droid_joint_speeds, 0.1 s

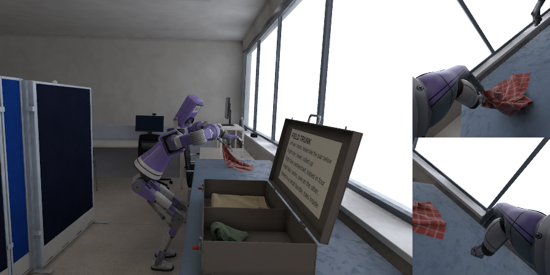R joints 148 57 -95 127 56 -63 67, 556 -125 212, 36 9 -93, 90 23 37, 59, tips 15 10 124, 21 84 126, 4 84 125, -12 84 122. L joints 134 86 -77 139 65 -61 50, 482 238 197, 35 -8 -93, -91 19 -36, 0, tips 14 -45 122, 21 -56 125, 4 -52 124, -13 -51 122. Torso joints 286. Base. Camera 301 -2166 543, 1 99 -12, 100 -1 3

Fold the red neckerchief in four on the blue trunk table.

[-0.03, -0.06, -0.01, 0.02, -0.06, -0.09, 0.12, 0.62, 0.000, 0.031, 0.000, 0.000, -0.036, 0.000, 0.000, -0.034, 0.000, 0.000, -0.029, 0.000, -0.17, 0.13, -0.08, 0.00, 0.09, 0.07, -0.19, 1.00, 0.000, 0.000, 0.000, 0.000, 0.000, 0.000, 0.000, 0.000, 0.000, 0.000, 0.000, 0.000, 0.000, 0.000, 0.000, 0.00]
